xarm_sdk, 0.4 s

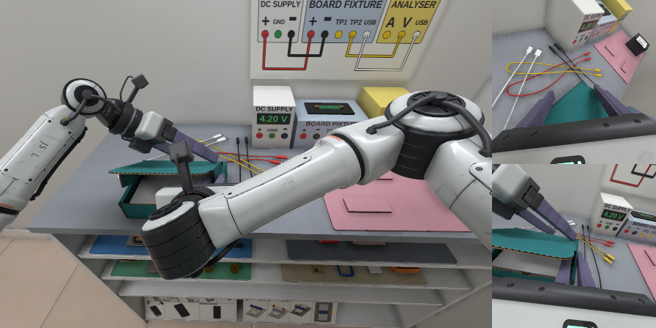R 497 37 935, 84 -7 -53, -6 -100 4, 14. L 591 82 925, 18 -68 -71, -59 -65 48, 100. Base. Camera 154 -6 1282, 75 -5 -66, -7 -100 0
right.set_servo_cartesian([497.4, 36.9, 934.9, 176.1, -57.7, -0.1])
right.set_gripper_position(90)
left.set_servo_cartesian([590.8, 82.3, 924.6, 145.8, -31.1, -22.6])
left.set_gripper_position(664)
base.move(0.0, 0.0, 0.0)

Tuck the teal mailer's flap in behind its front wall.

right.set_servo_cartesian([482.4, 37.0, 940.9, 181.3, -51.5, 0.8])
right.set_gripper_position(130)
left.set_servo_cartesian([590.3, 82.2, 923.5, 146.2, -31.0, -23.0])
